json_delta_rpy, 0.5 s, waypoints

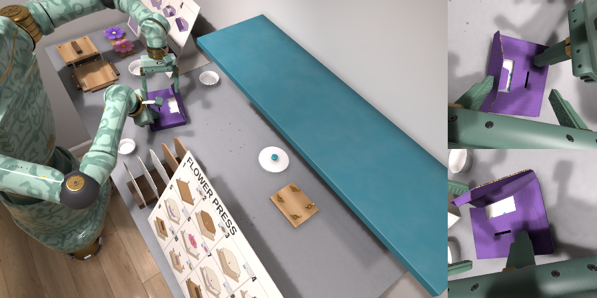R 532 73 43, 32 42 -85, 28 -90 -34, 0. L 551 144 96, 0 -35 -94, -96 -26 9, 96. Base. Camera 728 -615 870, 4 55 -83, 100 -1 5

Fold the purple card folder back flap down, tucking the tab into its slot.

{"right": {"position": {"x": 0.0, "y": 0.0, "z": -0.3}}, "left": {"position": {"x": -33.2, "y": -12.0, "z": -29.3}, "rotation": {"roll": 1.3, "pitch": -4.3, "yaw": 1.6}}, "base": {"forward": -0.1, "left": 0.3, "turn_left": 0.0}}
